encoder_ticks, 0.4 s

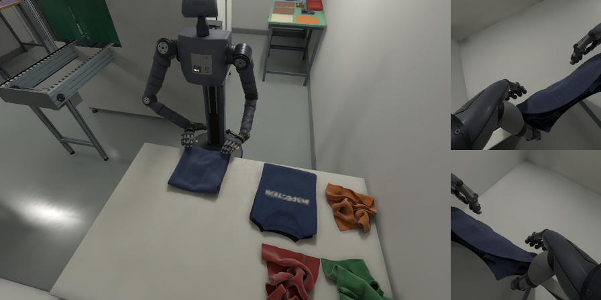R joints 30 24 -93 90 -84 -72 120, 488 16 824, 88 28 -38, 36 11 93, 86, tips 15 -4 125, 21 97 126, 4 98 125, -12 98 122, -27 96 107. L joints -19 12 1 95 -21 33 33, 488 215 824, 88 -29 -38, -36 12 -93, 86, tips 15 4 125, 21 -97 126, 4 -97 125, -13 -98 122, -27 -96 106. Torso joints 702. Base. Camera 1257 398 1767, -64 -15 -75, -22 98 -1
2391,2319,989,3070,1094,1234,3413,86,15,-4,125,21,97,126,4,98,125,-12,98,122,-27,96,107,1837,2186,2059,3133,1808,2426,2428,86,15,4,125,21,-97,126,4,-97,125,-13,-98,122,-27,-96,106,702,0,0,2048

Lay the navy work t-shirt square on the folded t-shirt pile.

2399,2340,1006,3141,1118,1246,3360,86,15,-3,125,21,97,125,4,98,125,-12,98,121,-28,98,105,1821,2206,2055,3202,1810,2372,2447,86,15,4,125,21,-97,126,4,-98,125,-13,-98,122,-28,-99,106,702,0,0,2048
